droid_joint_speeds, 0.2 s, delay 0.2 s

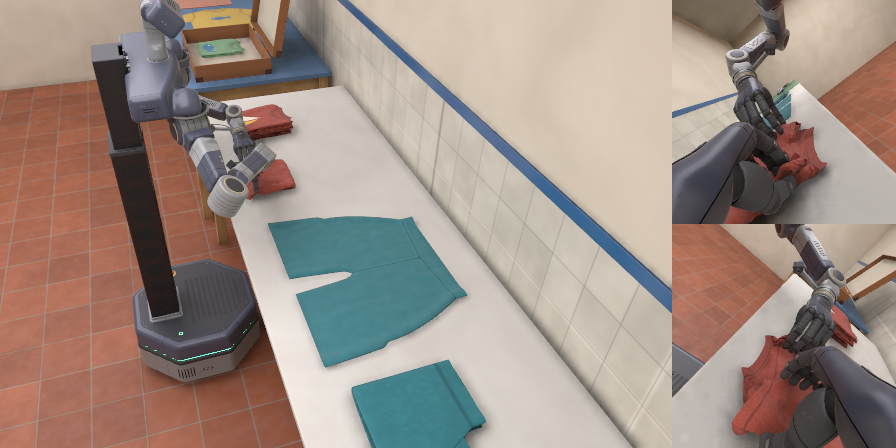R joints 76 73 -115 124 96 -46 -52, 277 -103 49, 0 13 -99, 0 99 13, 67, tips 15 6 124, 21 88 125, 4 88 125, -13 88 122, -27 89 109. L joints 92 48 -125 111 109 -52 -85, 272 44 22, 0 -53 -85, 0 85 -53, 2, tips 17 -42 122, 21 -60 126, 4 -58 125, -12 -53 122, -27 -54 109. Torso joints 541. Base. Camera -24 -1840 1226, 26 74 -62, 95 -33 1

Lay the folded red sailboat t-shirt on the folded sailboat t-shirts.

[0.01, -0.09, -0.11, -0.09, -0.07, 0.05, -0.08, 0.30, 0.000, 0.000, 0.000, 0.000, 0.000, 0.000, 0.000, 0.000, 0.000, 0.000, 0.000, 0.000, 0.000, 0.000, 0.000, 0.00, 0.00, 0.01, -0.01, 0.01, -0.01, -0.01, 1.00, 0.000, 0.000, 0.000, 0.000, 0.000, 0.000, 0.000, 0.000, 0.000, 0.000, 0.000, 0.000, 0.000, 0.000, 0.000, 0.000, 0.000, 0.000, 0.00]
